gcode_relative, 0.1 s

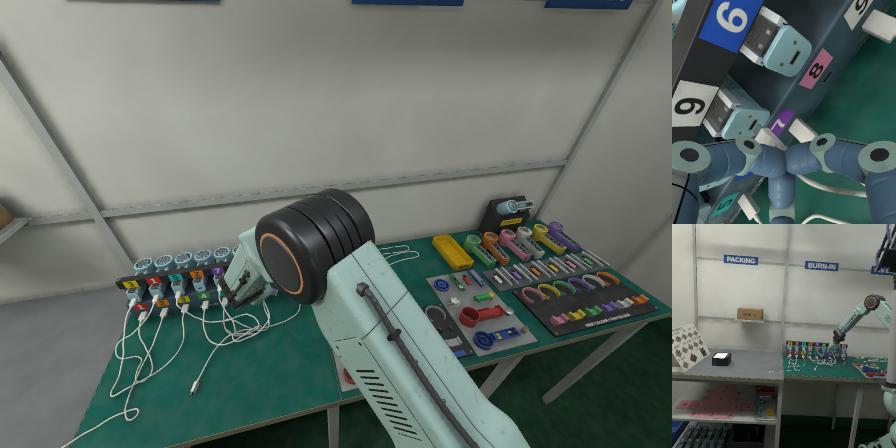R 632 125 98, 62 -20 -76, -74 16 -65, 0, tips 0 -6 132, 7 4 133, -9 4 134. Base. Camera 50 169 731, 71 -38 -59, -47 -88 0

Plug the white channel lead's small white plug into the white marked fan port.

G91 G1 X0.3 Y-0.1 Z-0.7 A0.0 B-0.4 C0.0 S0.0
